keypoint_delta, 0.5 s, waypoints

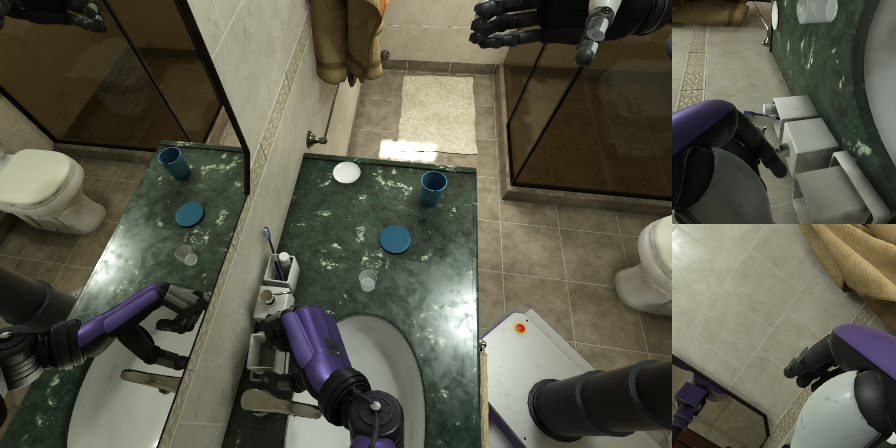R 319 412 616, -74 0 -67, -67 3 74, 168, tips 26 -18 216, 37 182 218, 7 183 219, -22 184 213, -49 181 180. L -200 826 161, -79 61 3, -3 2 -100, 56, tips 26 -25 218, 26 -138 219, 10 -76 129, -17 -72 113, -38 -69 102. Camera 950, -6 87 50, 100 7 0

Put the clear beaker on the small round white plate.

R500500500500500501501500501t500500500 L532454507541544517519520496t500495500i500505500m500500501r500501503l501501503
